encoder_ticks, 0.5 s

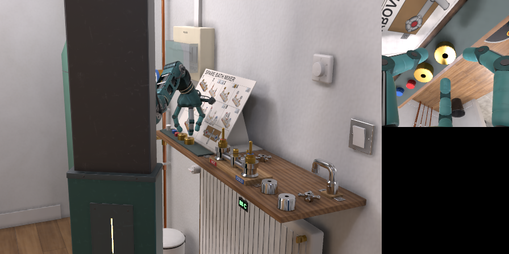R joints 13 11 108 -20 -84 -152, 466 -126 1016, 0 0 -100, -70 71 0, 58, tips 0 -37 152, 32 19 152, -32 18 152. Torso joints 843. Base. Camera -1248 -334 1458, 96 11 -24, 12 -99 0
2193,2172,3281,1817,1087,321,58,0,-37,152,32,19,152,-32,18,152,843,0,0,2048

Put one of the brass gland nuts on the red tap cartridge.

2195,2147,3213,1814,1178,354,52,0,-34,153,30,17,153,-30,17,153,843,0,0,2048
